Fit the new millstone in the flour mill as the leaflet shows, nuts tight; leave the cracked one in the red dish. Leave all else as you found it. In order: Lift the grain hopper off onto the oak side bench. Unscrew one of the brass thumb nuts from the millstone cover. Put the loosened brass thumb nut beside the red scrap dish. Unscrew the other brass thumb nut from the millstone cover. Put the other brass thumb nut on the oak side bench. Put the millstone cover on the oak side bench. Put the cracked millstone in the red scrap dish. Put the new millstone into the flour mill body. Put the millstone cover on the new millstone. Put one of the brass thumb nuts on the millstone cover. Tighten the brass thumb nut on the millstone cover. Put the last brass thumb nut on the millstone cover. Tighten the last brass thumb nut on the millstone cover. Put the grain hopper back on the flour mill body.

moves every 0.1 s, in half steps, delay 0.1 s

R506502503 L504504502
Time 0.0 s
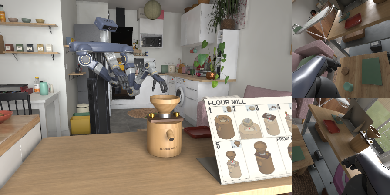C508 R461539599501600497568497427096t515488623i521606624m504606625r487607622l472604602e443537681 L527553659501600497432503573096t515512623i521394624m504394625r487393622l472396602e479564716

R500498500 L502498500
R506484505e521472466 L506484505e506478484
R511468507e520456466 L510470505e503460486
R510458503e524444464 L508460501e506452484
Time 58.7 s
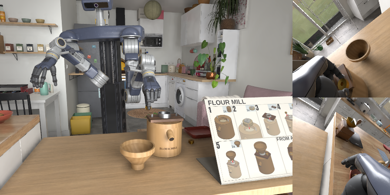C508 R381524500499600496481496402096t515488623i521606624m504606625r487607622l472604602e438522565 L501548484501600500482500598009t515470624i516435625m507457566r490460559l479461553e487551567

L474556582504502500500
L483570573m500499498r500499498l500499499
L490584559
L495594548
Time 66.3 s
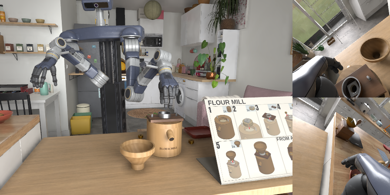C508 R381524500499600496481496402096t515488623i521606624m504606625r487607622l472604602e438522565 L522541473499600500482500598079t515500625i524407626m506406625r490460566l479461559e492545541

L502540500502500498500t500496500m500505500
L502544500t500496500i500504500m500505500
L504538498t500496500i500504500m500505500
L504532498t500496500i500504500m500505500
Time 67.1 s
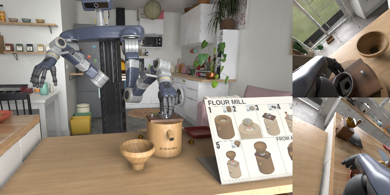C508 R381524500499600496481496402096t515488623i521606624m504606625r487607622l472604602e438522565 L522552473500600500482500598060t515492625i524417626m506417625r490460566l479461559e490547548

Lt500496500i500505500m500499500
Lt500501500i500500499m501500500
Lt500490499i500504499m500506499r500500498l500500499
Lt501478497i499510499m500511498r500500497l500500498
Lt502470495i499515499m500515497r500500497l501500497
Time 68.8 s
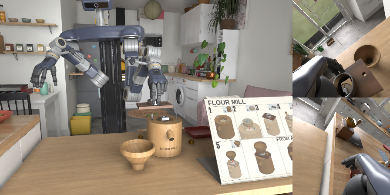C508 R381524500499600496481496402096t515488623i521606624m504606625r487607622l472604602e438522565 L504537471500600500482500598052t516488625i524420625m507420625r490459557l478459551e488545541

L402522496
L407540501r499498499
L419562506
L433580509
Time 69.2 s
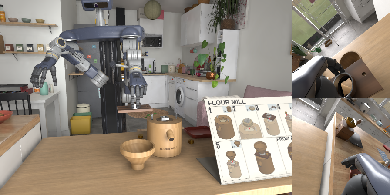C508 R381524500499600496481496402096t515488623i521606624m504606625r487607622l472604602e438522565 L483544471500600500482500598052t516488625i524421625m506420625r490457556l478459551e484548552

L449594511
L461600512
L471604513
L477604514
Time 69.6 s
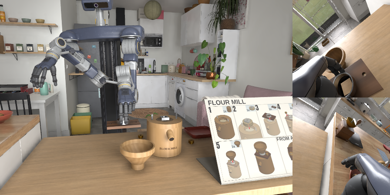C508 R381524500499600496481496402096t515488623i521606624m504606625r487607622l472604602e438522565 L473565474500600500482500598052t516488625i524421625m506420625r490457556l478459551e486551568

L483600510
L489590509
L495570506
L502550502
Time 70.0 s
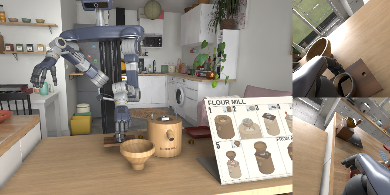C508 R381524500499600496481496402096t515488623i521606624m504606625r487607622l472604602e438522565 L470584476500600500482500598052t516488625i524421625m506420625r490457556l478459551e489551576

L504538500
L504530500
L502518500
L502508498
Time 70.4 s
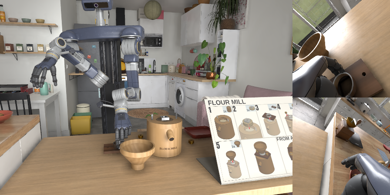C508 R381524500499600496481496402096t515488623i521606624m504606625r487607622l472604602e438522565 L470589476500600500482500598052t516488625i524421625m506420625r490457556l478459551e489551577

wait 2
L504506500t501477496i498512498m500512497
Lt500492500i499504500m500504500
Lt500501500i500499500m500499500
Lt500502500i501498500m500498500
Lt500503500i501497500m500497500
Lt500504500i500496500m500496500
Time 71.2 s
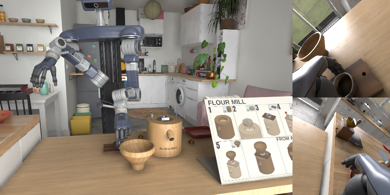C508 R381524500499600496481496402096t515488623i521606624m504606625r487607622l472604602e438522565 L470590476500600500482500598057t515490625i525418626m506418626r490457556l478459551e489551577

Lt500508500i499491500m500491500r500502504l500501503
Lt500506500i499493500m500493500r500501504
Lt500503500r500502507l501502506
Ll501501503
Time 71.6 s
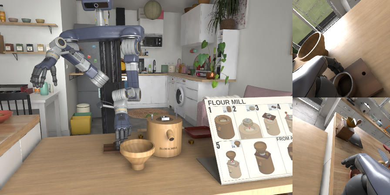C508 R381524500499600496481496402096t515488623i521606624m504606625r487607622l472604602e438522565 L470590476500600500482500598072t515497625i524410626m506410626r490459559l478460553e489551577

L504500498t500499500r500500504
L504486498r500500502l500500502
L504466498r500500502l500500503
L506446497l500500502
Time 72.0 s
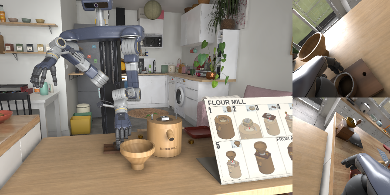C508 R381524500499600496481496402096t515488623i521606624m504606625r487607622l472604602e438522565 L470587476500600500482500598072t515497625i524410626m506410626r490459564l478461557e489551576

L513430495r500500501l501500502
L527420493r500500501
L539418488
L552420487
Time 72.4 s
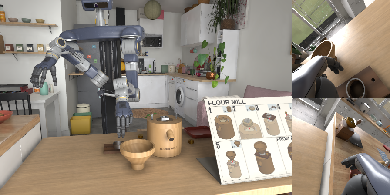C508 R381524500499600496481496402096t515488623i521606624m504606625r487607622l472604602e438522565 L474570475500600500482500598072t515497625i524410626m506409626r490459566l479461560e487551570

L560426488
L571438491
L583448494
L591456495
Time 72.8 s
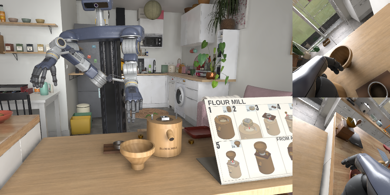C508 R381524500499600496481496402096t515488623i521606624m504606625r487607622l472604602e438522565 L487554473500600500482500598072t515497625i524410626m506409626r490459566l479461560e486550559

L595462495
L595468497
L595472499
L589480499502500498500
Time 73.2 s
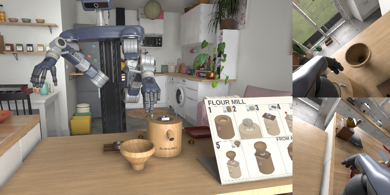C508 R381524500499600496481496402096t515488623i521606624m504606625r487607622l472604602e438522565 L507545473499600500482500598072t515497625i524410626m506409626r490459566l479461560e488547547

L577490498
L552506499
L532518499
L516516500
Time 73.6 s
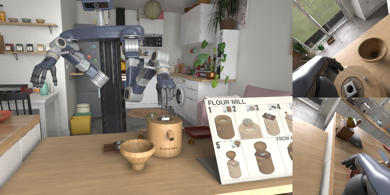C508 R381524500499600496481496402096t515488623i521606624m504606625r487607622l472604602e438522565 L521543473500600501482499598072t515497625i524410626m506409626r490459566l479461560e492545543

L506510499
hold
hold
L504514498t500497500i500503500m500504500
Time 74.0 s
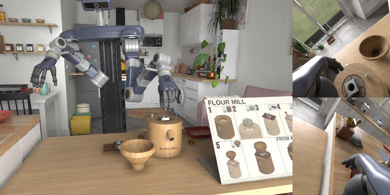C508 R381524500499600496481496402096t515488623i521606624m504606625r487607622l472604602e438522565 L522545473500600500482500598072t515497625i524410626m506409626r490459566l479461560e492546543

L504526498t500496500i500504500m500505500
L504530498i500504500m500505500
L504528498t500496500i500504500m500505500
L504526496t500496500i500504500m500505500
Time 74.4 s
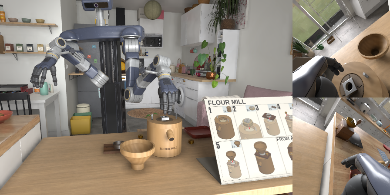C508 R381524500499600496481496402096t515488623i521606624m504606625r487607622l472604602e438522565 L522549473500600500482500598064t515493625i524414626m506415626r490459566l479461560e491547547

L504526496i500504500m500505500
L504524498t500496500i500504500m500505500
L504522498t500496500i500505500m500506500
L504518498t499496500i500505500m500506500
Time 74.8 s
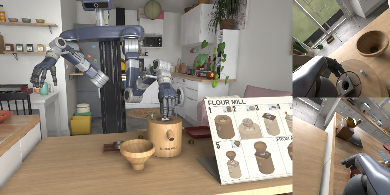C508 R381524500499600496481496402096t515488623i521606624m504606625r487607622l472604602e438522565 L522554473500600500482500598054t516489625i524419626m506421626r490459566l479461560e490548549

L504516498t499496500i500505500m500506500
Lt500496500i500505500m500506500
Lt500496500i500506500m500506500
Lt500496500i500506500m500506500
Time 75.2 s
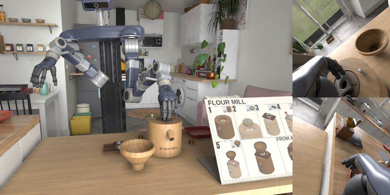C508 R381524500499600496481496402096t515488623i521606624m504606625r487607622l472604602e438522565 L522556473500600500482500598042t515484625i524426626m506429626r490459566l479461560e490548550

Lt500495500i500506500m500501500
L504504500t500495500i500506500m500500499
Lt500494500i500501500
Lt500494500
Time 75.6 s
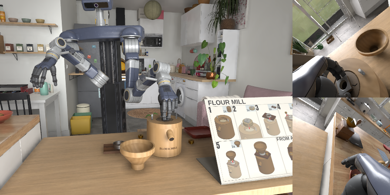C508 R381524500499600496481496402096t515488623i521606624m504606625r487607622l472604602e438522565 L522556473500600500482500598033t515479625i524431626m506430626r490459566l479461560e490548550

Lt500494499i499506499m500504499
Lt501482495i498514497m500511497r500500498l500500498
Lt503470489i498520494m499517494r500500497
Lt504466487i498521493m499517493l501500497
Lt504465486i497521493m499517493r500500497
L504502498i497521493r500500497l501500497
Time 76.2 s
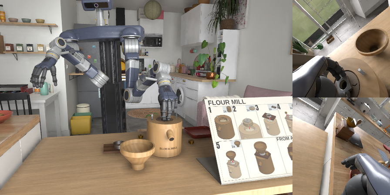C508 R381524500499600496481496402096t515488623i521606624m504606625r487607622l472604602e438522565 L522556473500600500482500598029t515476624i524432626m506432625r490460562l479461556e490548550

L504490498
L504476498r500500497l500500498
L504468498l500500498
L504466498
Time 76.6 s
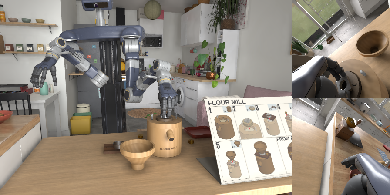C508 R381524500499600496481496402096t515488623i521606624m504606625r487607622l472604602e438522565 L522550473500600500482500598029t515476624i524432626m506432625r490460559l479461553e490547548

L504466498r500499497l500499498
L504466498
L508464503502498500500
L515466510502494500500
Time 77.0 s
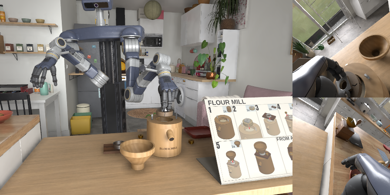C508 R381524500499600496481496402096t515488623i521606624m504606625r487607622l472604602e438522565 L522543473500600500481500598029t515476624i524432626m506432625r490459557l479460552e492545542

L533476529502486500500r500499499l500499499
L551486549500478500500
L564498561500472500500
L568506563502468500500r499498499l500499500
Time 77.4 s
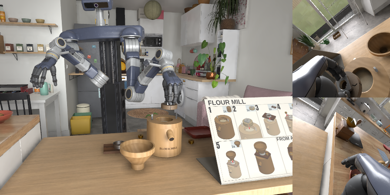C508 R381524500499600496481496402096t515488623i521606624m504606625r487607622l472604602e438522565 L531539483500600500466500594029t515476624i524432626m506432625r490458556l478459551e493545543

L564512563502466500500
L559512558502464498500
L557514552502464498500
L555516550502464500500
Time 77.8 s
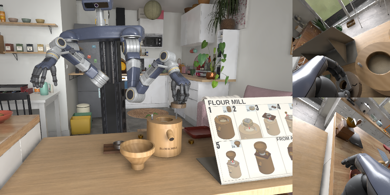C508 R381524500499600496481496402096t515488623i521606624m504606625r487607622l472604602e438522565 L544542496500600500442500581029t515476624i524432626m506432625r490457556l478458551e494547548

L553518550502466500500
L554522548502466498500
L552530543502464498500
L550536541502464500500
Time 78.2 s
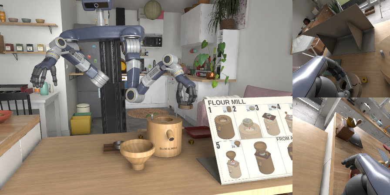C508 R381524500499600496481496402096t515488623i521606624m504606625r487607622l472604602e438522565 L555547507500600500422500562029t515476624i524432626m506432625r490457556l478458551e493548552

L548542539502464498500
L549546537502464498500
L551550537502466498500
L555552538500464498500
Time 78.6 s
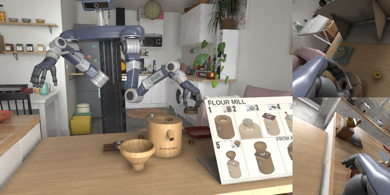C508 R381524500499600496481496402096t515488623i521606624m504606625r487607622l472604602e438522565 L564556516500600501408500539029t515476624i524432626m506432625r490457556l478458551e491549556

L556556542500464500500
L558558544502464500500
L560562544502466498500
L556566540500470498500
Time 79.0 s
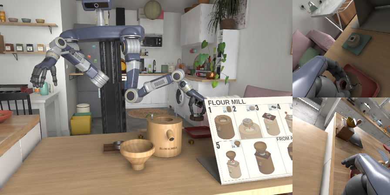C508 R381524500499600496481496402096t515488623i521606624m504606625r487607622l472604602e438522565 L575569525500600501401500514029t515476624i524432626m506432625r490457556l478458551e491550557

L541558530500478500500
L524546517500488500500
L511526507502494498500
L508512505
